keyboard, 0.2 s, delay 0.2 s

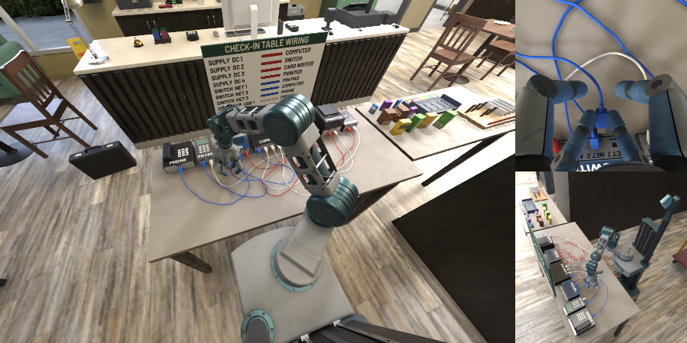R -128 652 496, 0 100 1, -83 0 56, 40, tips 0 -37 158, 37 0 157, 0 21 159, -20 0 159. Base. Head -17 54. Camera 720, 0 81 59, 100 0 0

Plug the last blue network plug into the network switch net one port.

> a6 f7 w17 q1 x15
